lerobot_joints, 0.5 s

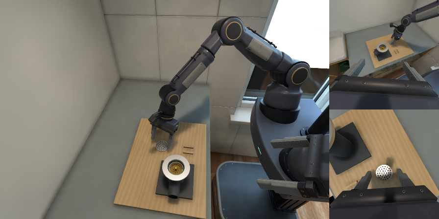R joints -13 62 7 74 -18 37 145, 588 38 59, 16 31 -94, 89 -45 0, 74. L joints 13 -38 -9 127 16 54 115, 298 278 356, 66 -33 -68, -49 -87 -6, 110. Torso joints 524. Camera 499 498 735, 10 -69 -71, -99 -10 -4
{"right_j1.pos": -13.4, "right_j2.pos": 62.0, "right_j3.pos": 7.4, "right_j4.pos": 74.0, "right_j5.pos": -17.8, "right_j6.pos": 36.9, "right_j7.pos": 145.3, "right_grip.pos": 67, "left_j1.pos": 12.7, "left_j2.pos": -38.3, "left_j3.pos": -8.9, "left_j4.pos": 127.3, "left_j5.pos": 15.6, "left_j6.pos": 54.1, "left_j7.pos": 115.0, "left_grip.pos": 100, "t1.pos": 524.1}

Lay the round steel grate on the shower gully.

{"right_j1.pos": -12.8, "right_j2.pos": 65.0, "right_j3.pos": 6.5, "right_j4.pos": 74.0, "right_j5.pos": -17.9, "right_j6.pos": 33.8, "right_j7.pos": 144.7, "right_grip.pos": 67, "left_j1.pos": 12.7, "left_j2.pos": -38.3, "left_j3.pos": -9.0, "left_j4.pos": 127.3, "left_j5.pos": 15.6, "left_j6.pos": 54.1, "left_j7.pos": 115.0, "left_grip.pos": 100, "t1.pos": 524.1}
